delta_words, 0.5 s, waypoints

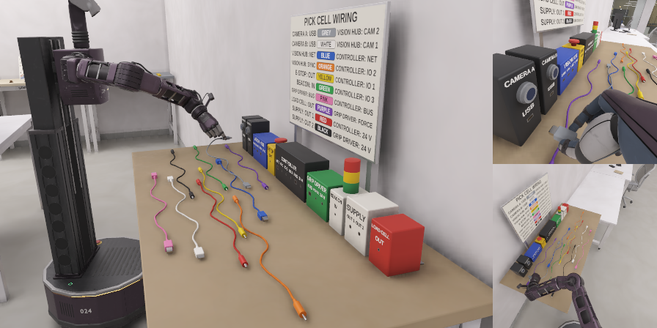R -95 360 1500, 55 82 17, 29 0 -96, 5, tips 15 27 104, 13 52 105, 6 38 53, -9 36 47, -18 35 43. Base. Camera 417, -1 30 95, 100 2 0

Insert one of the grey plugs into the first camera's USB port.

R right 29 down 9 near 6 tipnear 1 cw 1 tipleft 2 close 5t500511497i502488497r500500500l501499500 B500500500
